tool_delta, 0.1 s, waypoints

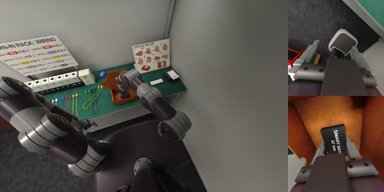R -188 830 500, 1 100 0, -32 0 95, 56. L -404 745 142, 0 100 0, 74 0 67, 94. Base. Camera 1654, 0 86 50, 100 0 0

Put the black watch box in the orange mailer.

R500500502499500501520 L500500500500500501500 B500500500
